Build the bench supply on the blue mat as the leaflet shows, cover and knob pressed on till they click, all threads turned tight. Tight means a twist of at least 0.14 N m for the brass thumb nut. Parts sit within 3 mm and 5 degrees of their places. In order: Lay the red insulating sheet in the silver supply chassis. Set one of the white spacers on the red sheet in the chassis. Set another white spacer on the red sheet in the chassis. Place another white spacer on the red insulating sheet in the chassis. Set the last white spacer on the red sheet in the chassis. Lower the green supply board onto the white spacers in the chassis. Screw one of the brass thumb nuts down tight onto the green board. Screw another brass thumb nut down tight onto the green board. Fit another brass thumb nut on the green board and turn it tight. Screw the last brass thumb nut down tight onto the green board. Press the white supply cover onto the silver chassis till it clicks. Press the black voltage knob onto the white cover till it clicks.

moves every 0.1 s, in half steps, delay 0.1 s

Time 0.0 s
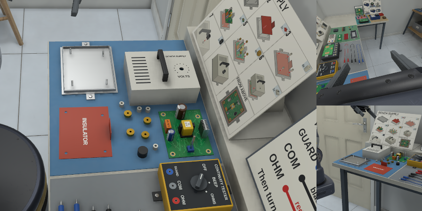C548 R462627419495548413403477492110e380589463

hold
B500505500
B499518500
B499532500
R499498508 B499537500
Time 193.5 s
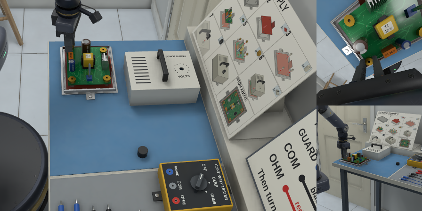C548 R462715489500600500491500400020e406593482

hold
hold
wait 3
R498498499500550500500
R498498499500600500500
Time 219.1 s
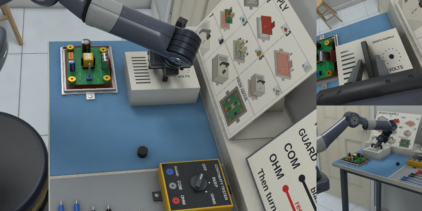C548 R529704467491582557599500515034e456635456

hold
hold
hold
hold
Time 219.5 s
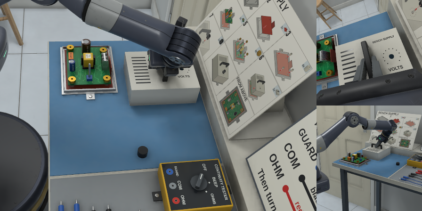C548 R530704467491582556599500515014e455635456

hold
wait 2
R497474501500506500500
R492448504500516500500
R482424504500536500500
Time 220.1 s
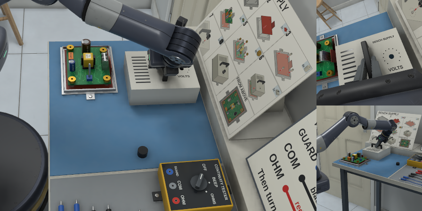C548 R530703467492582557599500514014e455634456

R470416506500554500500
R449428511500564500500
R433450513500570500500
R418468514500572500500
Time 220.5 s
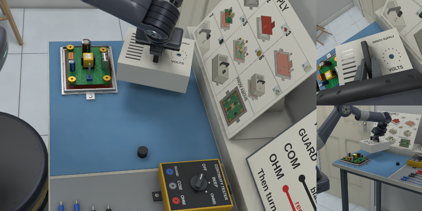C548 R523687468513582555597500478014e438613460

R405478516499572502500
R400486516499568502500
R398488515499568502500
R403492513499568502500
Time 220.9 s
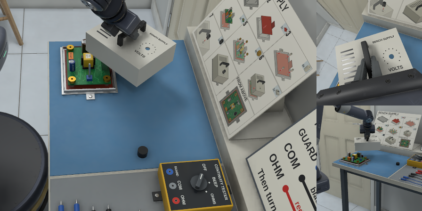C548 R504682472540582540571500430014e408594470

R407494510499572502500
R416498507500562500500
R427504507502546501500
R449506506502528501500
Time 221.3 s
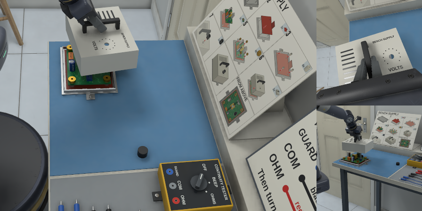C548 R484681474555582515528499404014e381589478

R478504502
R494500500
hold
hold
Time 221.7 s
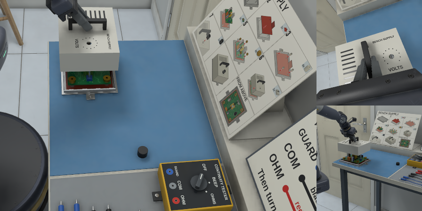C548 R478682475556582508516499401014e373589479

hold
hold
R501500498
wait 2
R500498500
hold
R500500500
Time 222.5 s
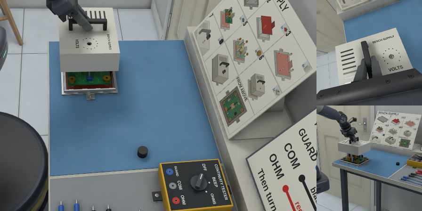C548 R478682475556583509516499401014e373589479

R498516499
R498534499500502500500
R499548497
R499552497
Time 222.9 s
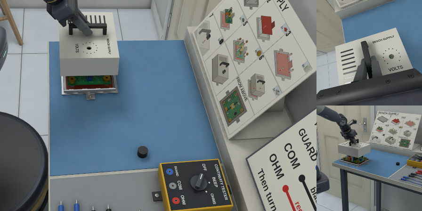C548 R478687475556583508515499401014e376589479

R499554497
R498546499
R498528499
R498510499
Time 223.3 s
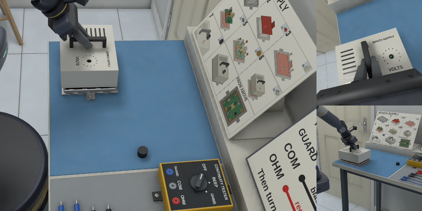C548 R478698475556583508515499401014e385589477

hold
hold
R500500500
R501504498498498499500
R499508497
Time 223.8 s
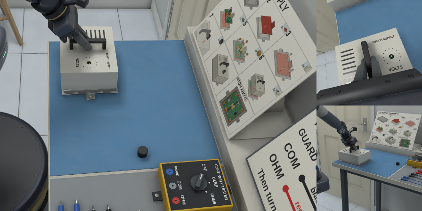C548 R478699475556583508516498401014e387589477

R499510497
R498510499
R498510499
R498510499
